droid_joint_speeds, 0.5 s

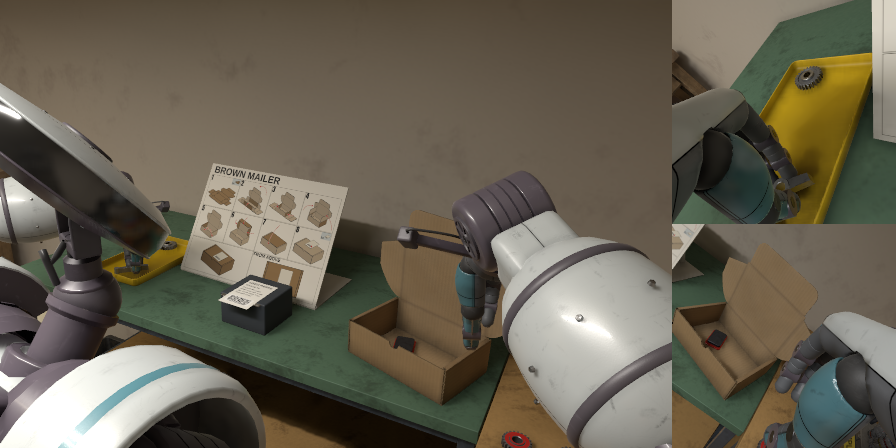R joints -5 94 73 136 89 -73 38, 556 -311 1086, 13 4 -99, 96 26 14, 36, tips 21 30 153, 30 86 155, 6 86 155. L joints 102 88 -64 113 53 -87 82, 652 619 880, 1 0 -100, -55 -83 -1, 11, tips 21 -39 153, 30 -69 154, 6 -72 155. Torso joints 280. Base. Camera -108 -528 1470, 77 53 -34, 58 -82 3

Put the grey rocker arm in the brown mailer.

[0.00, 0.00, 0.00, 0.00, 0.00, 0.00, 0.00, 0.70, 0.000, 0.000, 0.000, 0.000, 0.000, 0.000, 0.000, 0.000, 0.000, 0.04, -0.11, 0.13, 0.16, 0.06, -0.11, -0.12, 1.00, 0.002, -0.012, -0.006, -0.001, 0.008, -0.004, 0.000, 0.003, -0.001, 0.000, 0.000, 0.000, 0.000]
